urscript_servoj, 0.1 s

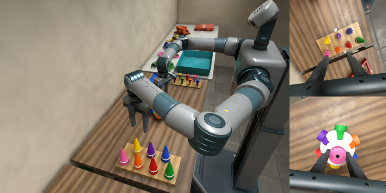R joints 87 16 -92 101 -93 87 -64, 555 11 171, 0 0 -100, 50 86 0, 54. L joints 113 68 -105 103 -80 95 -71, 546 462 309, 0 0 -100, -96 26 0, 62. Torso joints 754. Base. Camera 285 1012 930, 31 -75 -59, -94 -34 -5
servoj([1.5261, 0.2740, -1.6143, 1.7627, -1.6258, 1.5201, -1.1227]) # right
rq_move(147) # right
servoj([1.9763, 1.1877, -1.8263, 1.8042, -1.3969, 1.6514, -1.2339]) # left
rq_move(132) # left
set_torso([0.754])
set_base([0.000, 0.000, 0.0000])

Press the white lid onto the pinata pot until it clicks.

servoj([1.5089, 0.2730, -1.6252, 1.7552, -1.6443, 1.5067, -1.1277]) # right
rq_move(153) # right
servoj([1.9743, 1.1846, -1.8270, 1.7989, -1.3969, 1.6504, -1.2364]) # left
set_base([0.000, 0.000, -0.0003])
